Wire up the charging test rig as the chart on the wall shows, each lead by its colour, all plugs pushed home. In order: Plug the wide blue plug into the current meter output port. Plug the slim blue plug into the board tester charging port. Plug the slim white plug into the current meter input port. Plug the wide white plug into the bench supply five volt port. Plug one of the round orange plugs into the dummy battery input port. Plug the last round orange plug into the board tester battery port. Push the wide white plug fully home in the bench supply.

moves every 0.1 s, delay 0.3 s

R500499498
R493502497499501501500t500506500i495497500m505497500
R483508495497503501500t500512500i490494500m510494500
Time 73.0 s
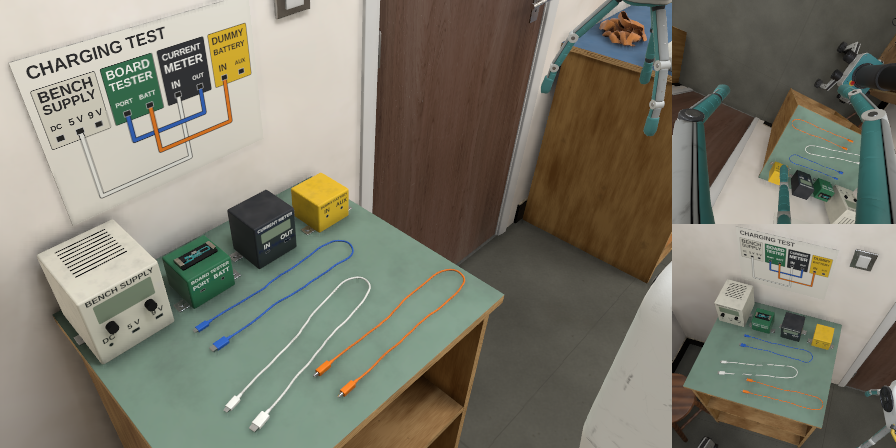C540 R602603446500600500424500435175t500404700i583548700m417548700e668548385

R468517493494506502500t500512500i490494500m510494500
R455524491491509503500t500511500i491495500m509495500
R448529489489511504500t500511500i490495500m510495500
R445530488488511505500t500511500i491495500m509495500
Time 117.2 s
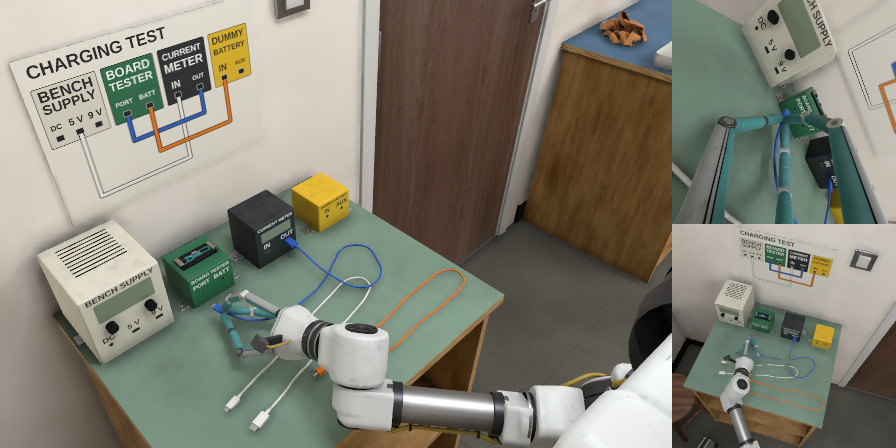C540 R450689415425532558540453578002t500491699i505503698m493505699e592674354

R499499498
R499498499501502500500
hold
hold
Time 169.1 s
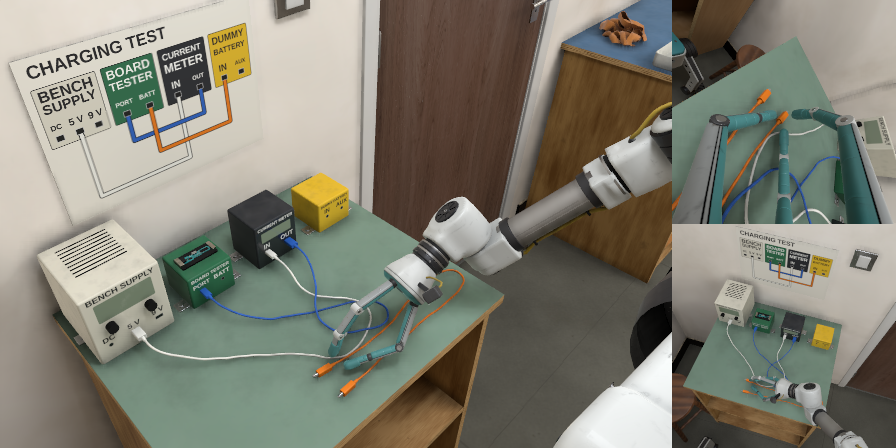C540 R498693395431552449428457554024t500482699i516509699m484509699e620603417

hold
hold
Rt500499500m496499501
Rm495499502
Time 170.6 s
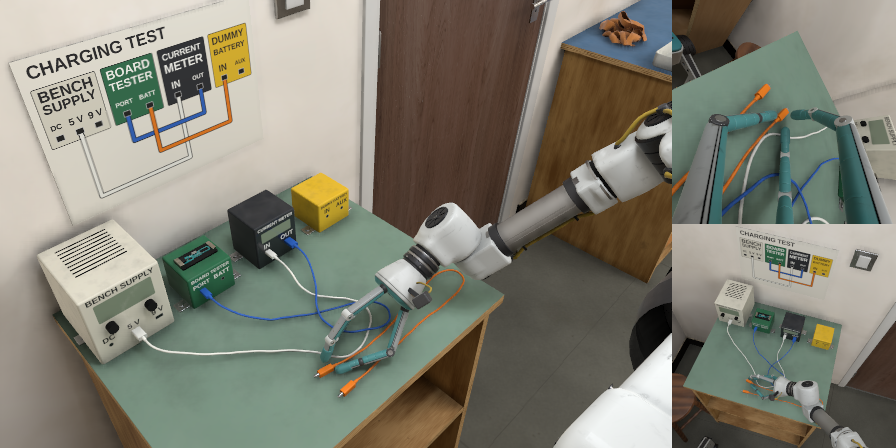C540 R495696396432552449427457554023t500481699i516509700m487510699e617605418

R497494494t500501500
R493496489
R490500485
R490505486m497498500
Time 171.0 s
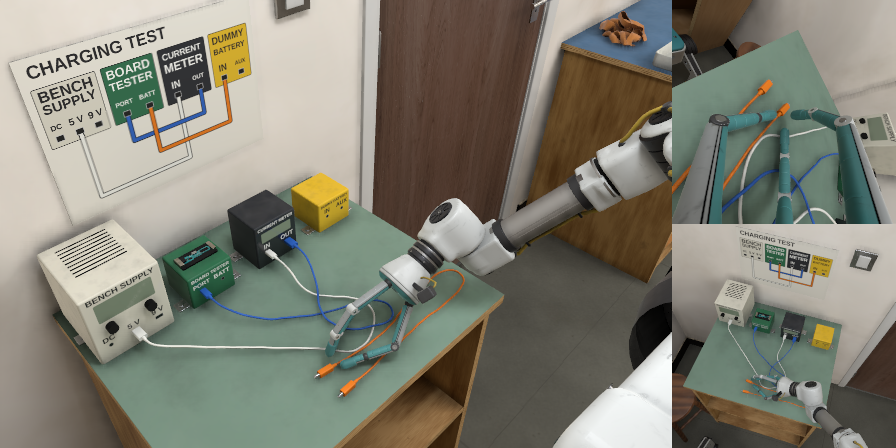C540 R497695398432552449427457554026t500480700i516509700m483510700e618604417

R493507490m498498500
R496507493499500500500
Rm496497501
Rm494497502
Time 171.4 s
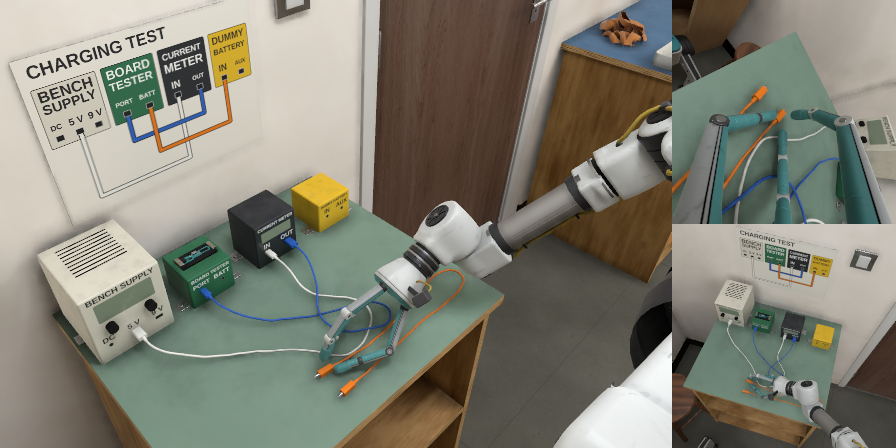C540 R494694395431553450428457554027t500481700i516509700m481509700e617604418

Rm493496502
hold
R499502496
R498499496499499499500m492495502
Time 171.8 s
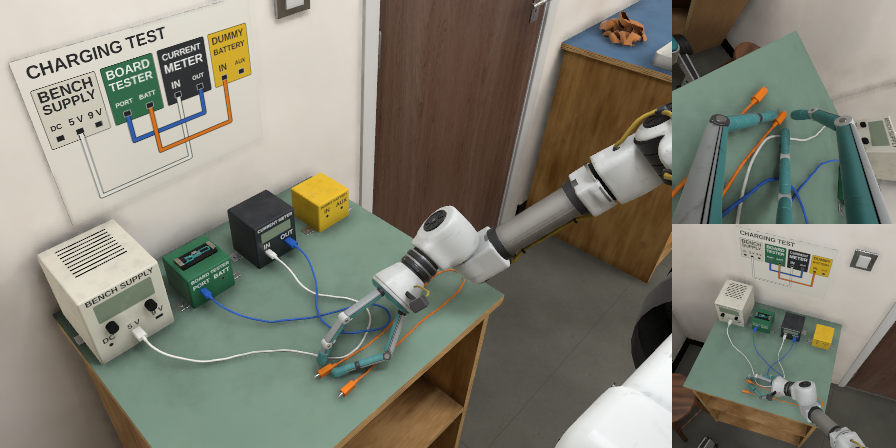C540 R494696394431552450428457554024t500481699i516509700m485511699e616605418

R497497496499497499500
R495496494500492499500m492495503
R493498493500487500500m493496502
R492500493499487500500
R493502493499489500500m495499501
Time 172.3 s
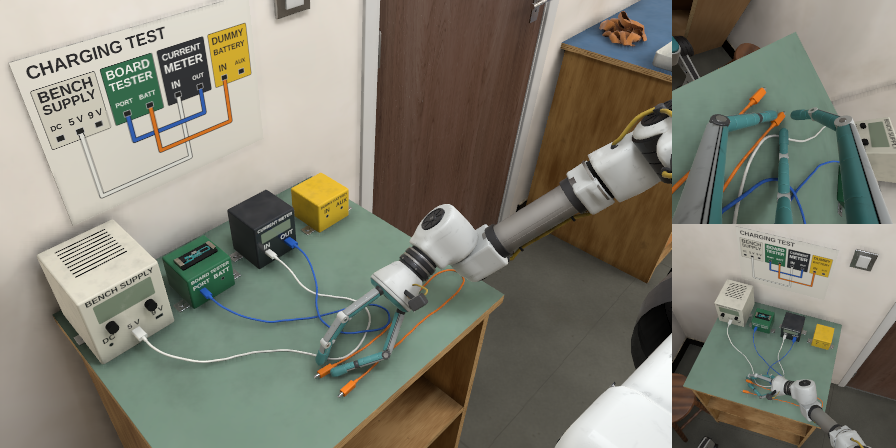C540 R493695394432552449427457553025t500481700i516509700m483509699e616605418

R496504494m495500501
R498506495500496499500m495500501
Rm495500501
Rm493500502
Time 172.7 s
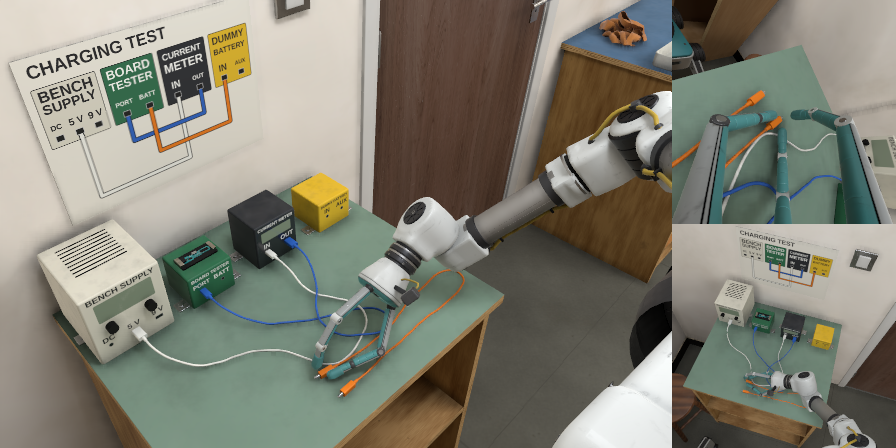C540 R491694391440552439420457543024t500481700i516509700m483507700e608604420

hold
Rm491499502
hold
R500502497m490499503
R502502499
R506502502m489500503
R511502508
R516502513m488498502
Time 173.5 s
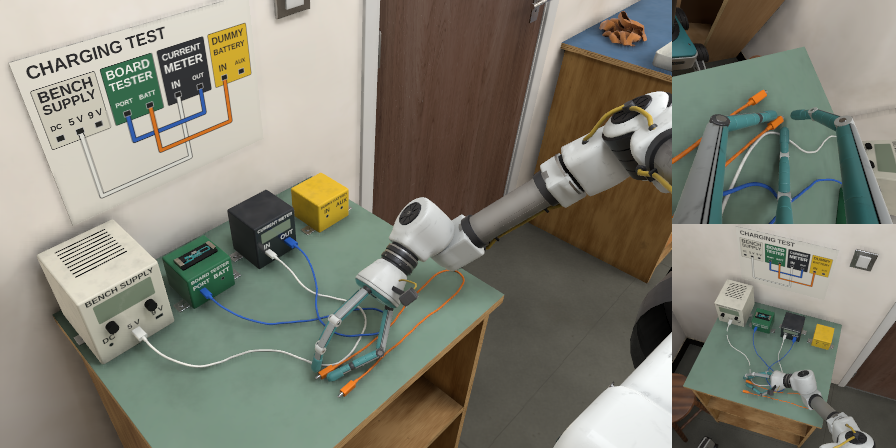C540 R491695391441553439419457541023t500481700i516509700m486509699e606605420

R521502517m488497501
R523502518m488496501
R521502516m487495501
R516501513
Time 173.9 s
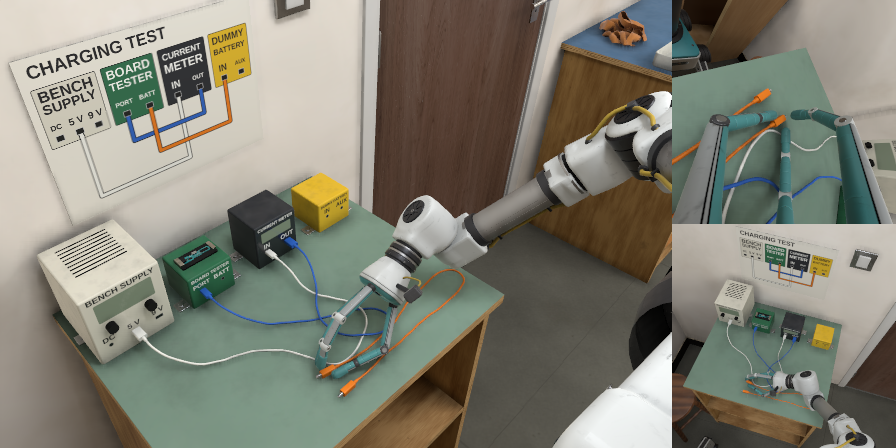C540 R494696393441552438419457541024t500481700i516509700m486512700e608605420

R511498508m488493501
R507494505m488492501
R505488502m489491500
R502485499500502499500m492491500
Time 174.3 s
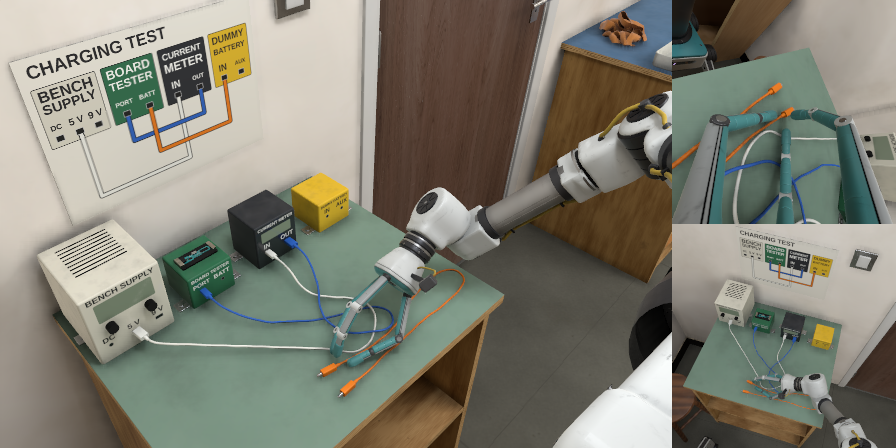C540 R500695399441552438419457540026t500481700i516509700m484513700e611604419

R495485492500505499500m497493499
R487488484500509500500m504499499
R482494478500511500500m509504499
R483500478500512500500m509505499
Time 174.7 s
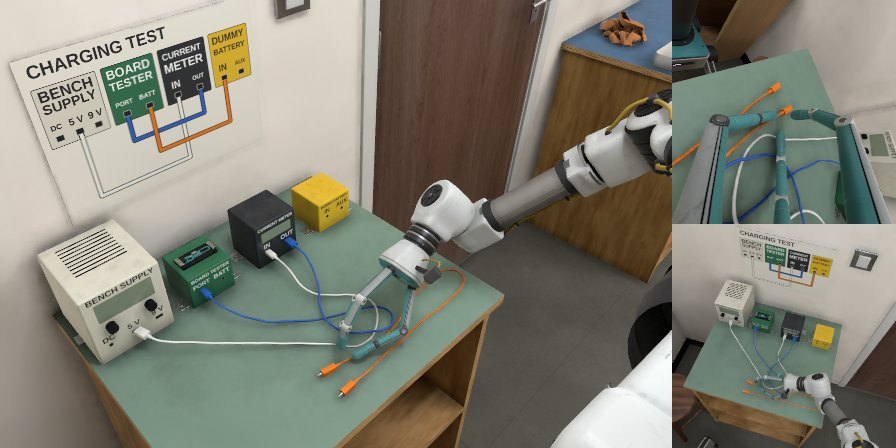C540 R502692400441552438419458541030t500481700i516509700m473506701e614602419

R487503484
R492504491500504500500
Rm501500500
hold
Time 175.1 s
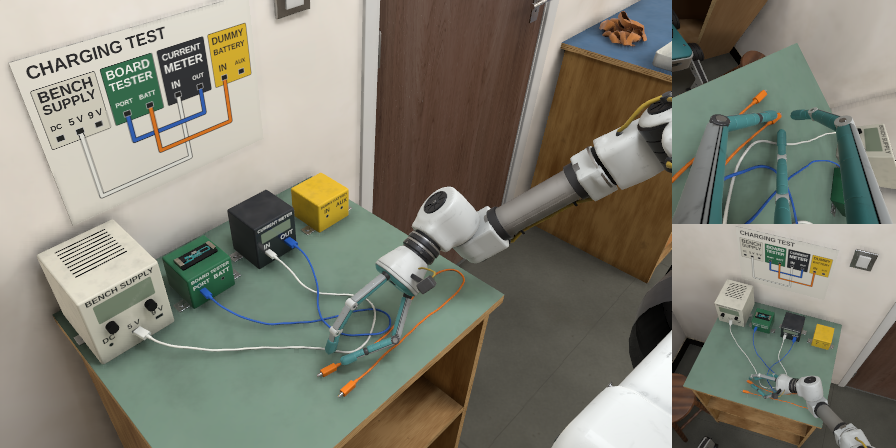C540 R496690395434553446425458550026t500481700i516509700m481508700e617601418

hold
R501504497500504500500
R503509496500507500500
R503510496
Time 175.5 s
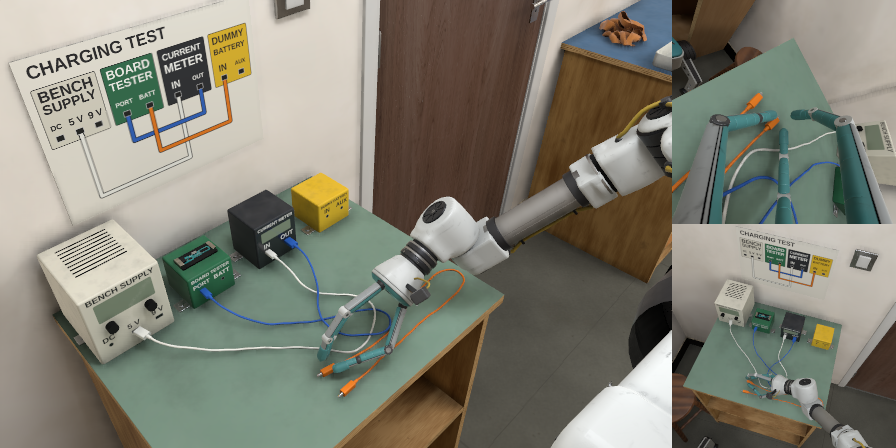C540 R494691393433552448426458553025t500481700i516509700m483509699e617603418

R502508498
R500506499
R500505499
R500502498
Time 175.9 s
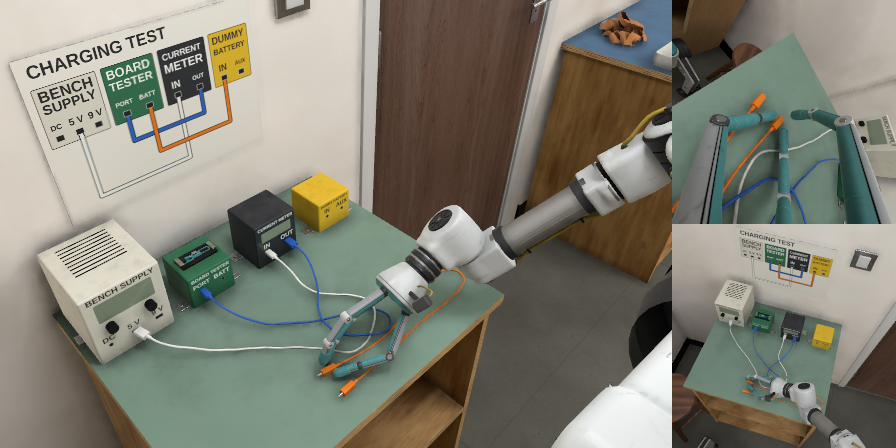C540 R495694392430552452429458557025t500481700i516509700m483509699e619605417

hold
hold
R501502500t500502500i498498500m501498500
R502503501t500504500i496497500m506495500
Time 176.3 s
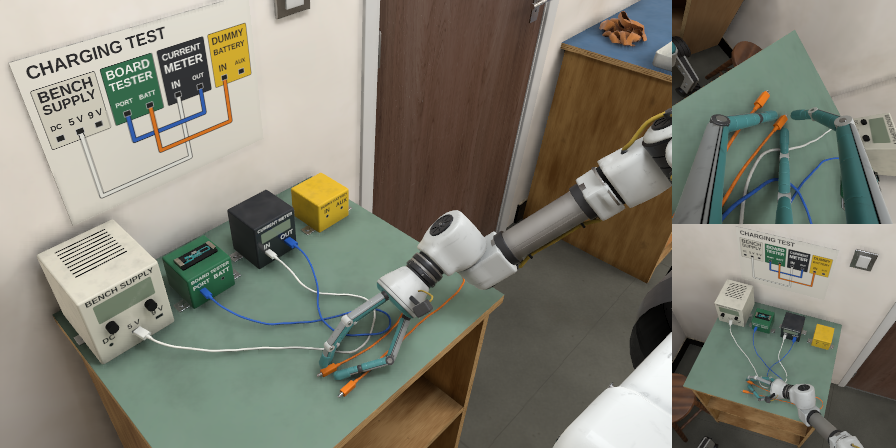C540 R495696392429552452430458558024t500482699i516509700m484510699e619606417

R502502501501499500500i496497500m508494500
Rt500503501i495498500m503497501
Rt500498501i495498500m499499500
Rt500501500i497498499m504496499
R500501499t500503499i496498498m506495498
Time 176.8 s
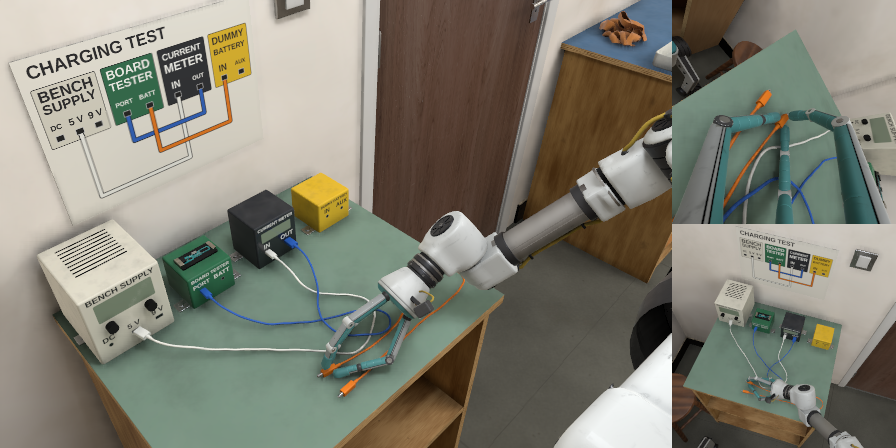C540 R495696393430552452430458557013t500487699i512507700m490507699e619606416

hold
hold
hold
hold
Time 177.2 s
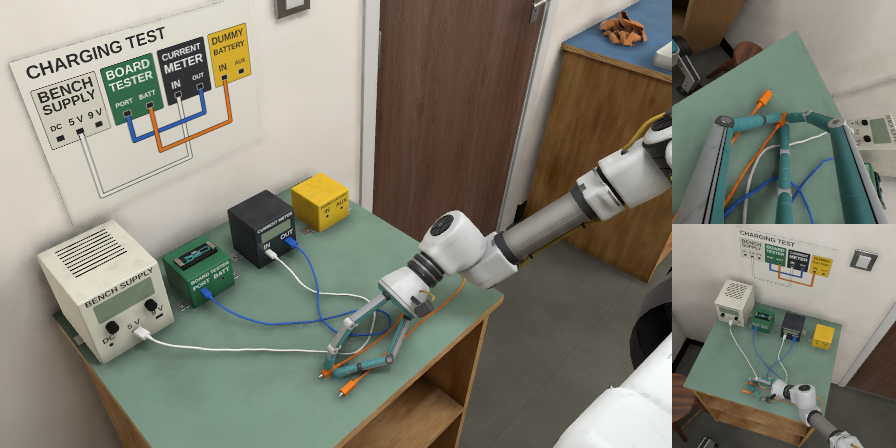C540 R495696393430552452429458557008t500488699i507504698m491507700e619606416

hold
R500494500500501500500
R500486500500502500500
R500472501500505500500
R502464503501508500500
R505465512500513500500
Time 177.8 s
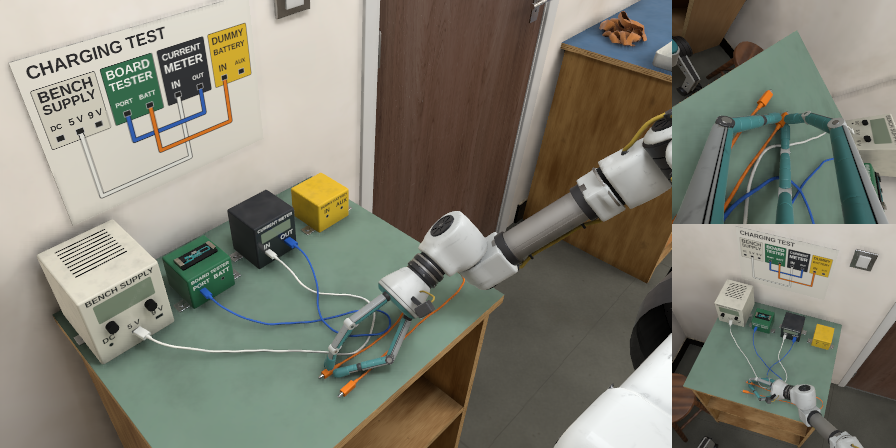C540 R496696393430552452429458557007t500488699i506504698m492507700e620606416

R508474523500518500500
R509485532500521500500
R510494535500522500500
R510500537500522500500
